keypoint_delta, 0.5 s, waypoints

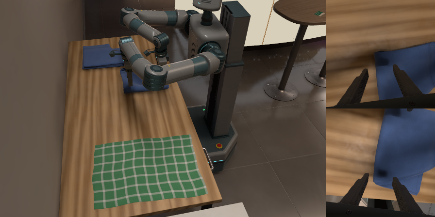R -12 1074 1429, -2 100 8, -20 -9 98, 64. L -193 1074 1392, -2 100 8, -20 -8 98, 66. Base. Camera 1972, 0 68 73, 100 0 0

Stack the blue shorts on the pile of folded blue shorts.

R502530494496500509498497500 L501528497500498502498502511 B500500500
